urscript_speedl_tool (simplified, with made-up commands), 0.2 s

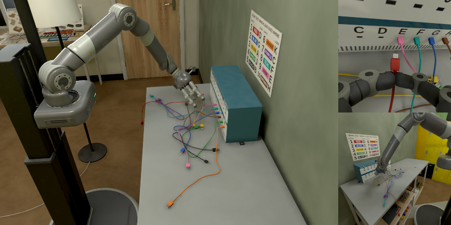R 133 787 1331, 67 68 -30, -17 -25 -95, 0, tips 0 -11 159, 30 93 177, 0 8 162, -30 94 177. Base. Camera 893, -3 55 83, 100 5 0

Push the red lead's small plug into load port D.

speedl(in_tool([0.014, -0.043, 0.131, -0.18, -0.13, -0.16]), a=5)
rq_move(255)
set_thumb([0.000, 0.012, -0.007])
set_index([0.000, 0.000, 0.000])
set_middle([0.000, -0.015, -0.014])
set_ring([0.000, 0.000, 0.000])
set_base([0.000, 0.000, 0.00])
